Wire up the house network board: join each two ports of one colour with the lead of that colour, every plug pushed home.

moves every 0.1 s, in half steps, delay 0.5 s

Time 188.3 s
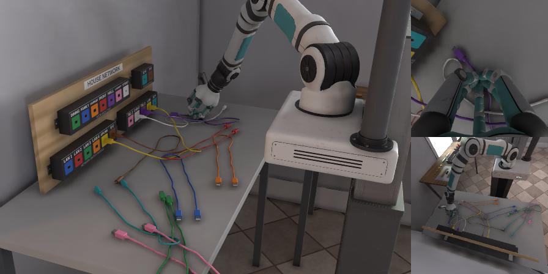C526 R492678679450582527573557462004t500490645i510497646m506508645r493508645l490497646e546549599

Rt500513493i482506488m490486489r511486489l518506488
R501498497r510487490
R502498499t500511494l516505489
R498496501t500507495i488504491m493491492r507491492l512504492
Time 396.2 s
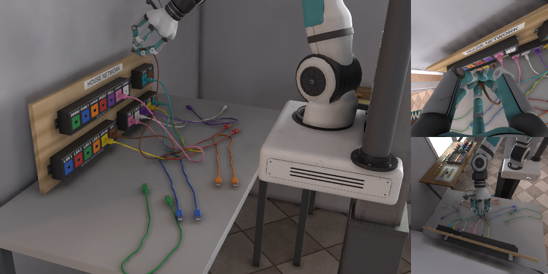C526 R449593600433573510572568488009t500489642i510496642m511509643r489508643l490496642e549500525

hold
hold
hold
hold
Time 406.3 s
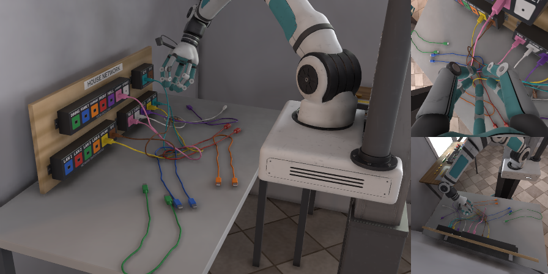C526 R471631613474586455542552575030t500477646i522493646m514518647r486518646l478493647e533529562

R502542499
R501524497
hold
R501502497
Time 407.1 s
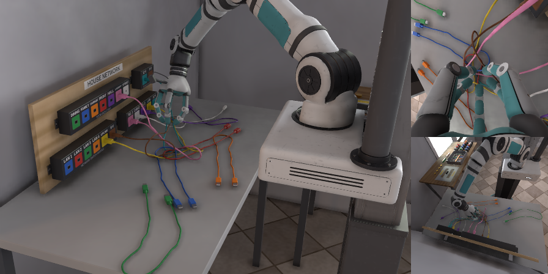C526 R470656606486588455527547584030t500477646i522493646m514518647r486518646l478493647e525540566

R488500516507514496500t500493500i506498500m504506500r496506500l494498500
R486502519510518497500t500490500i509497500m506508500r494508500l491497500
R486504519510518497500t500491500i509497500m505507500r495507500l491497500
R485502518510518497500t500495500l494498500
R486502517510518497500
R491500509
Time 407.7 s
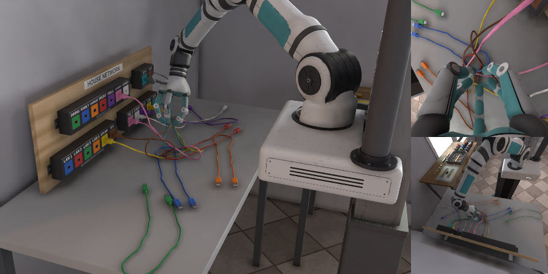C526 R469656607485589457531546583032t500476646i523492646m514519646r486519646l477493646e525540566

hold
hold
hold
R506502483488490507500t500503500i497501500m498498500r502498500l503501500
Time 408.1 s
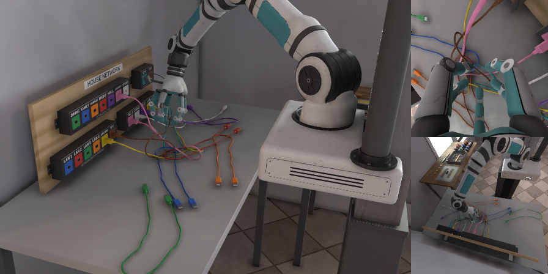C526 R466657612482592465543539581050t500466646i532490646m520527646r480527646l468490646e524540565

R511510466476478511500t500503499i495502499m497496499r503497499l505502499
R514518463471472514500t500516493i479507490m486482490r513482490l522507490
R511522466471474514500t500501500i499500500m499499500r500499500l501500500
R509532475475484509500t500505498i493502497m495494497r504494497l508502497
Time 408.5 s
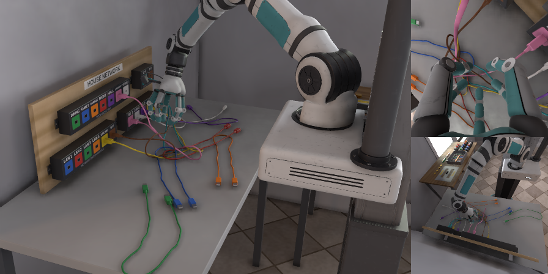C526 R465658613481593467545538581051t500466646i533489646m520527646r480527646l468490646e524540565

R504540482484494504500t500512495i484505492m490486491r510487492l516505491
R499540487492500502500t500497502i505499503m504505503r497505503l494498503
R499536489t500493504i509497505
R498528492
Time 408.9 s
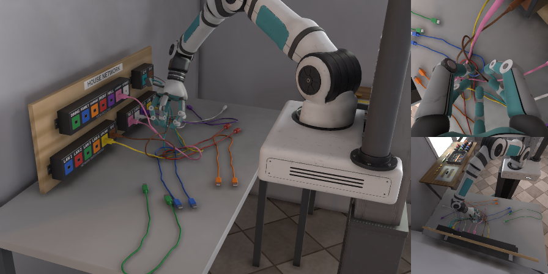C526 R467661605481582447527557578027t500476643i520493642m512516642r488517641l481494642e524549570

R499518494
R501510497
hold
Rm501502501
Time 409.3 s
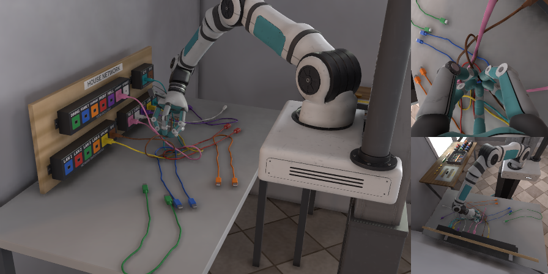C526 R467670602481578440524563574030t500475645i521493644m513517644r487518644l479493644e523557573

R501496497
hold
hold
R499488498
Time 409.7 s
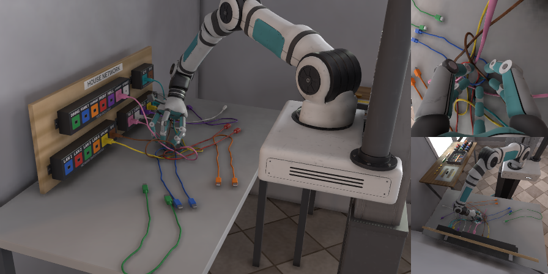C526 R467673602481578440524563574043t500470647i528491647m517523646r483524646l472491647e522559573

R497476499m500501500
R492472502503496501500
R489476501504492500500
R493494499m500499500
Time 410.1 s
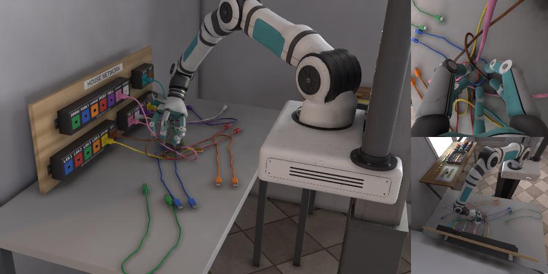C526 R467672602481578440524563574044t500470647i528491647m518524647r483524646l472491647e522559573

R497512499
R502522499
R502522499
R502514499
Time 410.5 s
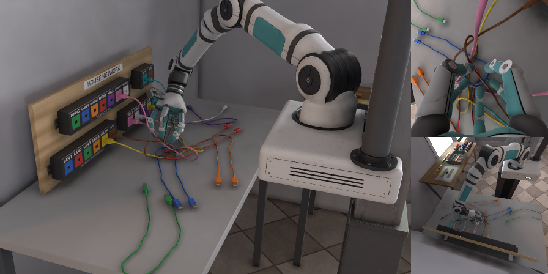C526 R465668602483579441522562576044t500470647i528491647m518525647r483524646l472491647e521557572

R501504497
hold
hold
hold
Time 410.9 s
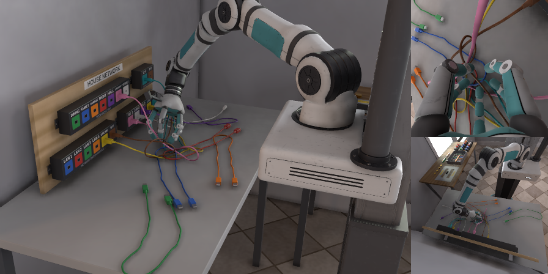C526 R465672602483579441521562576044t500470647i528491647m518524647r483524646l472491647e521560572

R503498501t500504500i496501500m497497500r501498501l503501500
R503500501t500506500i495502500m496495500r502497501l505502500
R501502502i495502500r503496500
R502502503t500506500i495502500m496495500r503495500l505502500
Rt500506500i495502500m496495500r504495500l505502500
R504498503t500506500i495502500m496495500r503496500l505502500
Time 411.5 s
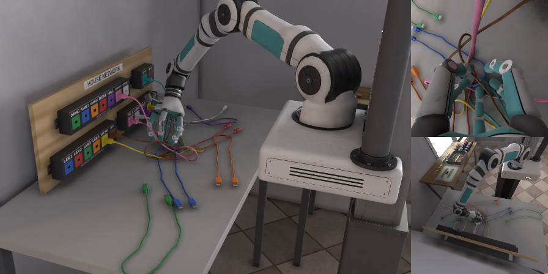C526 R465673602483579441521562576044t500470647i528491647m518524647r483524646l472491647e521560573

R504498503t500506500i494502500m496495500r504495500l505502500
R504500503t500506500i494502500m496495500r504495500l505502500
R501500502t500506500i494502500m496494500r504495500l505502500
R501498502t500506499i494502499m496494499r504495499l506502499
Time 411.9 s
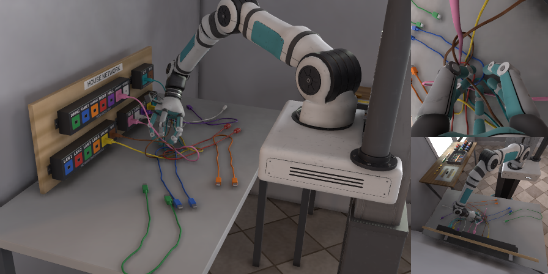C526 R465673603483579441521562576031t500477647i523493647m514519647r485520647l477493647e521562573

R502496503t500506499i494502499m496494499r504495499l506502499
Rt500506500i494502500m496494499r503495500l506501500
R503494501i495502500m496494501r503495500l505501500
R503492501t500506500i494502499m495493501r504495499l505501500
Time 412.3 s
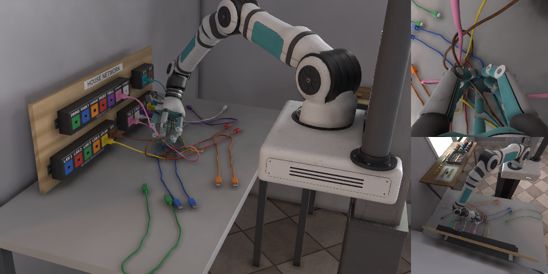C526 R465674604483579441521562576017t500484647i517495647m509513648r489515647l483495647e521562573

R502488499t500507499i491503500m494492499r506493501l508502500
R501482497t500509499i490503500r506492500l509502501
R501476497t500509498i489503498m494492496r507491498l510503499
R502474499i489503496l511503497
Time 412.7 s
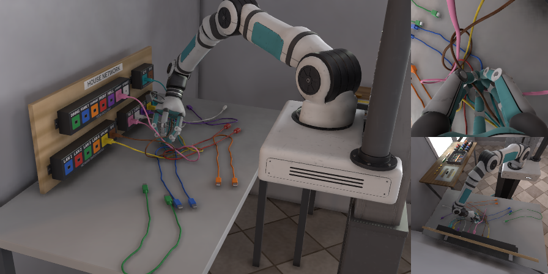C526 R465673605483579441521562576006t500490647i512496648m506509648r492510648l488496647e521563574

R502482499t500509496l509503496
Rt500512494i484505493m492488494r510487493l515505493
Rt500516492i479506489m489484490r513483489l520507489
R501498497t500516491i478506488m488483489r514482488l521507488
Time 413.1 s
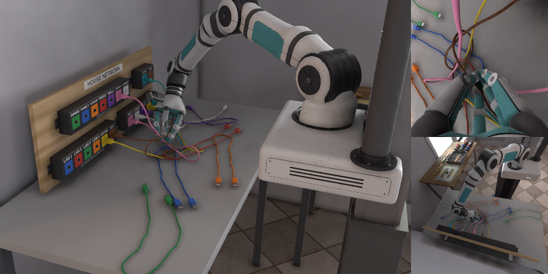C526 R465671605483579441521561576003t500492650i511497652m505507651r493509652l489496652e522560573

hold
R503494496t500515492
R504474491503498498500
R507450484510496497500
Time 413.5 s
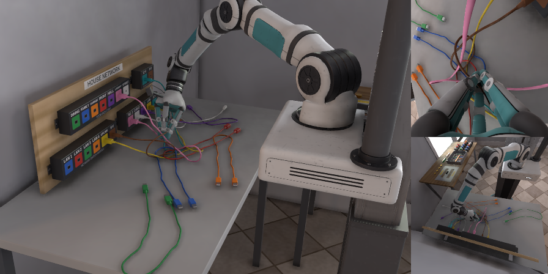C526 R465668605483579441521561576001t500493650i510498652m504507651r493508652l490497652e522559573

R510428476516494496500
R512416468519490496500
R508414461519482496500
R505416456516476496500
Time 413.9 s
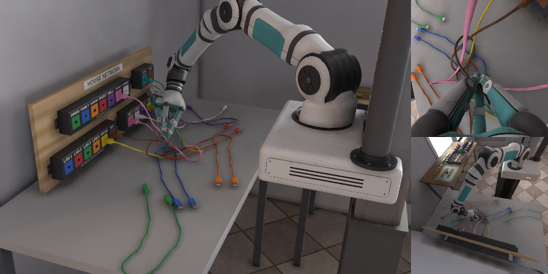C526 R466667605483579441521561576001t500494650i509499651m504508651r493508652l491498651e522556572

R501418452514470497500
R500420450515464498500
R498424446516458500500
R495428446514452501500
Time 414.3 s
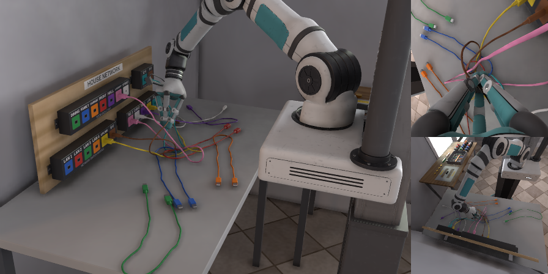C526 R468652600488586450518551584001t500495650i509499651m504508651r493509652l491498651e524536562

R489438447512448500500
R484450451508446502500
R483460457505444502500
R482468460505442502500
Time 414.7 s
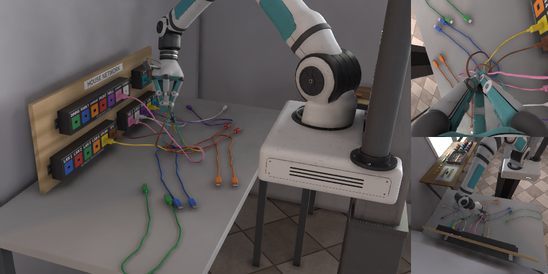C526 R468635590501592460497540592001t500495650i509499651m504508651r493509652l491498651e525521548

R480474461504442503500
R480474461502444503500
R481474462502444503500
R481476462503444505500
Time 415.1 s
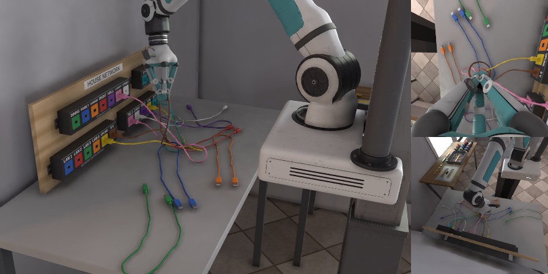C526 R465623579513595471460532586001t500495650i509499651m504508651r493509652l491498651e525514538

R480478463503444505500
R479480466502444503500
R480484468502444503500
R478488469500444504500
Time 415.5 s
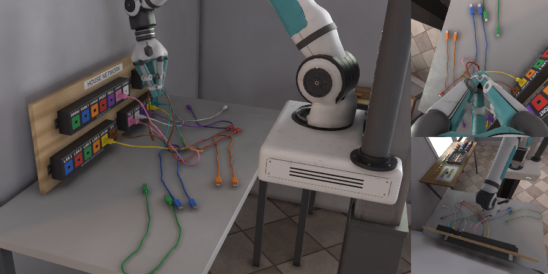C526 R461617571521596481427528562001t500495650i509499651m504508651r493509652l491498651e524512530

R479494470499442503500
R480496472501442502500
R478498473499444503500
R478498473499444503500i479505489
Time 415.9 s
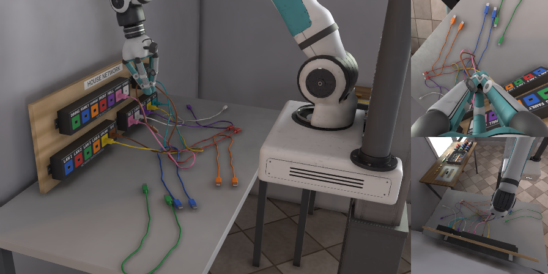C526 R456613563524597493407525526001t500495650i509499651m504508651r493509652l491498651e524510524

R478498473499444503500
R476496474499444503500
R478498473499444503500
R478502473499442503500
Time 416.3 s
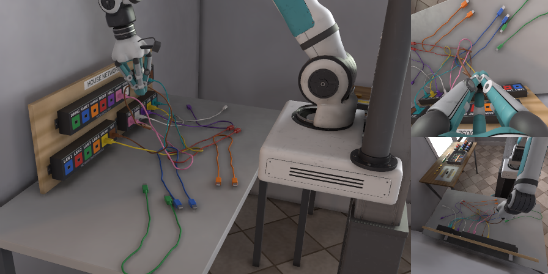C526 R451612557523597504404523484001t500495650i509499651m504508651r493509652l491498651e523509519

R477504471498442501500
R475506471500444500500
R478506473500454500500
R483506477498464501500
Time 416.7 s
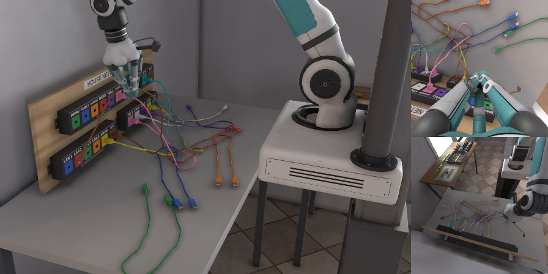C526 R445612551518598512419522445001t500495650i509499651m504508651r493509652l491498651e523508515

R490504485499476503500
R495502491501486502500
R498500497500492500500
hold
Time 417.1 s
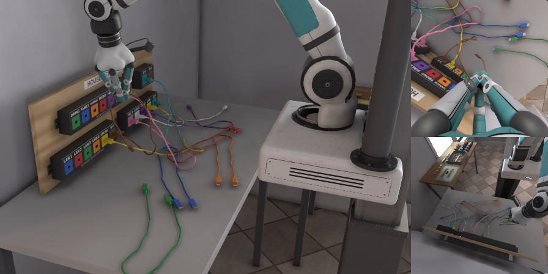C526 R440613545511598518449521417001t500495649i509499651m504508651r493509652l491498651e522508512

hold
hold
hold
hold
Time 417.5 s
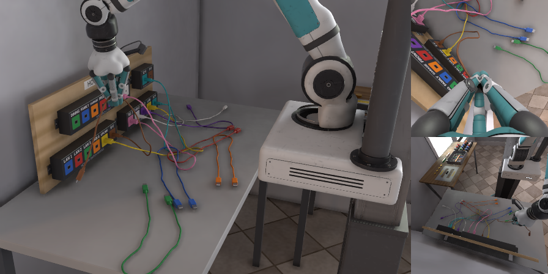C526 R437614542508598520463521409001t500495649i509499651m504508651r493509652l491498651e522508511

hold
hold
hold
R505500504
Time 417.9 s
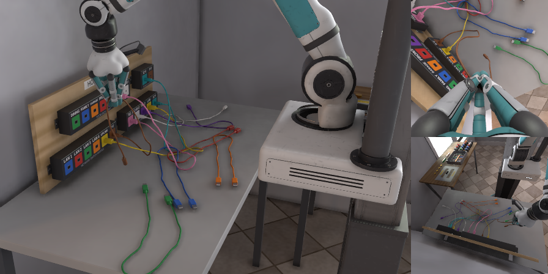C526 R437614542508598519464521409001t500495649i509499651m504508651r493509652l491498651e522508511

hold
hold
hold
hold
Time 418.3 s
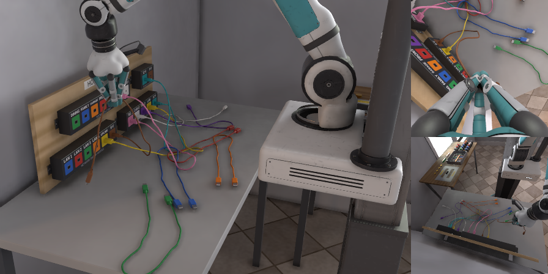C526 R437614542508598519464521409001t500495649i509499651m504508651r493509652l491498651e522508511

hold
hold
hold
hold
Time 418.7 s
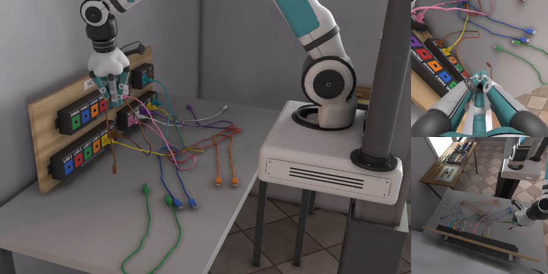C526 R437615542508598519464521409001t500495649i509499651m504508651r493509652l491498651e522508511

hold
hold
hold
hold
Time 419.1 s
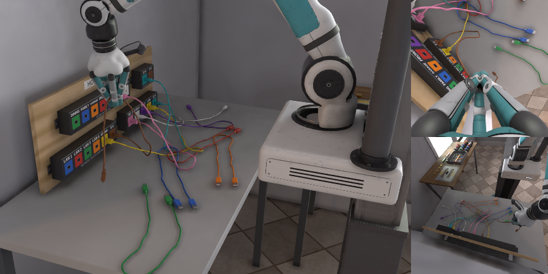C526 R437615542508598519464521409001t500495649i509499651m504508651r493509652l491498651e522508511

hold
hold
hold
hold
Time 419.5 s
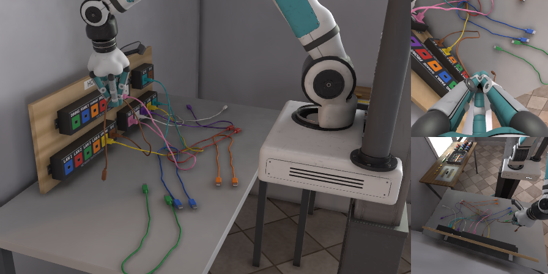C526 R437614542508598519464521409001t500495649i509499651m504508651r493509652l491498651e522508511

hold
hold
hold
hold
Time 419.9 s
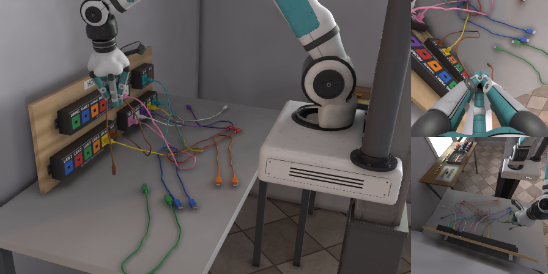C526 R437614542508598519464521409001t500495649i509499651m504508651r493509652l491498651e522508511

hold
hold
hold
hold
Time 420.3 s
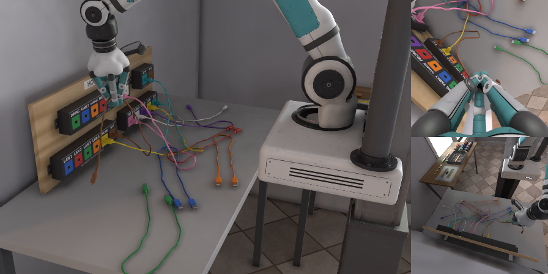C526 R437614542508598519464521409001t500495649i509499651m504508651r493509652l491498651e522508511

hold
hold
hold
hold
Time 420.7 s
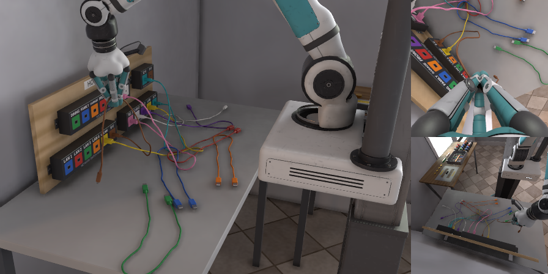C526 R437614542508598519464521409001t500495649i509499651m504508651r493509652l491498651e522508511

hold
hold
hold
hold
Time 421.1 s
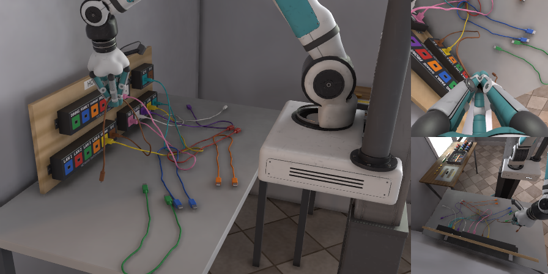C526 R437615542508598519464521409001t500495649i509499651m504508651r493509652l491498651e522508511

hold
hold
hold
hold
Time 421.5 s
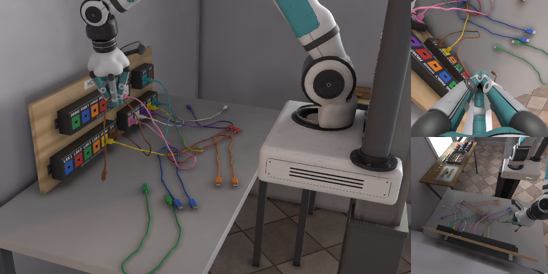C526 R437614542508598519464521409001t500495649i509499651m504508651r493509652l491498651e522508511

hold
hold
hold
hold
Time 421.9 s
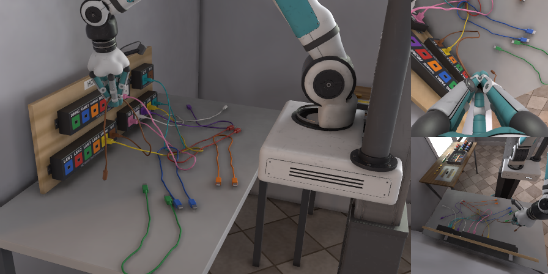C526 R437615542508598519464521409001t500495649i509499651m504508651r493509652l491498651e522508511

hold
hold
R505514502
R505532502
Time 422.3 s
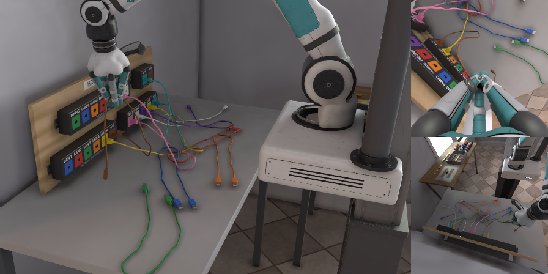C526 R437615542508598519464521409001t500495649i509499651m504508651r493509652l491498651e522508511

R508544502
R510548506
R513548516
R518544524
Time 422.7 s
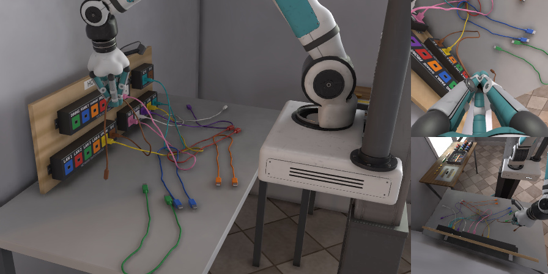C526 R437615542508598519464521409001t500495649i509499651m504508651r493509652l491498651e521508511

R521536534
R521534538
R521534538
R520536537
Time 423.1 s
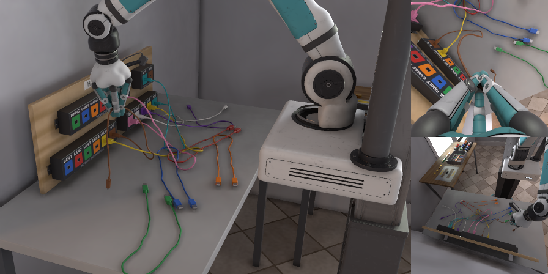C526 R438625543508598519464521409001t500495649i509499651m504508651r493509652l491498651e518511513

R519538535
R518540533
R517542531
R517544530
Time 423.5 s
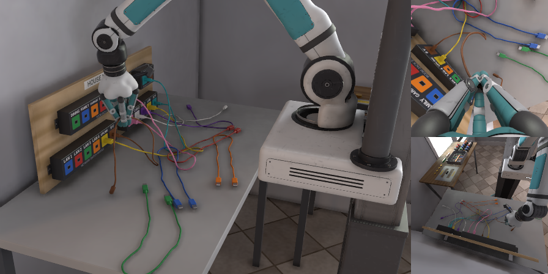C526 R442634550508598519464521409001t500495650i509499651m504508651r493509652l491498651e517512516

R516544528
R517544527
R516544525
R515546524
